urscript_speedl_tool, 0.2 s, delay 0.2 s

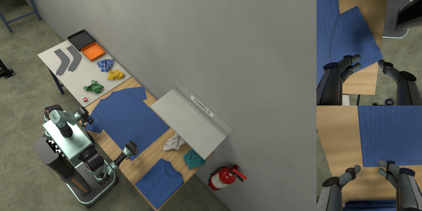R -44 1881 579, 0 100 0, 72 0 70, 40, tips 0 -29 145, 12 28 147, -12 28 147. L -465 1882 864, 0 100 0, -72 0 -70, 39, tips 0 29 145, 12 -27 146, -12 -27 146. Base. Camera 1944, 9 86 50, 99 -10 0

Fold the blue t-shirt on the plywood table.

speedl(in_tool([0.000, 0.000, 0.002, 0.00, 0.00, 0.00]), a=5) # right
rq_move(174) # right
set_thumb([0.000, 0.000, 0.000]) # right
set_index([0.000, 0.000, 0.000]) # right
set_middle([0.000, 0.000, 0.000]) # right
speedl(in_tool([0.001, -0.001, 0.003, 0.00, 0.00, 0.00]), a=5) # left
rq_move(175) # left
set_thumb([0.000, 0.000, 0.000]) # left
set_index([0.000, 0.000, 0.000]) # left
set_middle([0.000, 0.000, 0.000]) # left
set_base([0.000, 0.000, 0.00])
